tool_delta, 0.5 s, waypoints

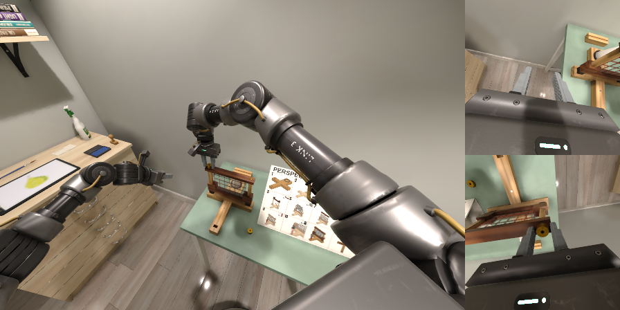R -112 505 545, 1 100 0, -95 0 32, 31. L -321 544 519, 27 70 66, 93 0 -38, 43. Base. Head -23 39. Camera 1522, 0 63 78, 100 0 0

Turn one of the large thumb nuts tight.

R500499500500500508469 L500500500 B500500500
